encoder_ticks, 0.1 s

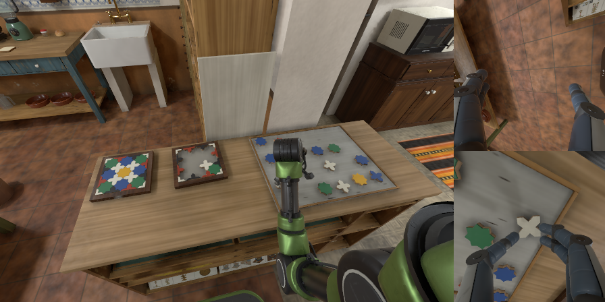R joints 8 10 124 -32 -106 -143, 483 -335 860, -1 1 -100, -47 88 1, 32, tips 0 -25 145, 12 24 147, -12 24 147. L joints 73 -20 119 0 -112 0, 166 491 650, 13 42 -90, -27 -85 -44, 126, tips 0 75 145, 12 -74 147, -12 -74 146. Torso joints 494. Base. Head -12 47. Camera 110 -17 1499, 67 -14 -73, -21 -98 0
2143,2161,3462,1685,845,416,32,0,-25,145,12,24,147,-12,24,147,2875,1815,3397,2047,776,2043,126,0,75,145,12,-74,147,-12,-74,146,494,0,0,2048,1911,2584

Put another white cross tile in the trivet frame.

2141,2156,3460,1685,851,422,32,0,-25,145,12,24,147,-12,24,147,2875,1815,3397,2047,776,2043,126,0,75,145,12,-74,146,-12,-74,146,494,0,0,2048,1912,2584
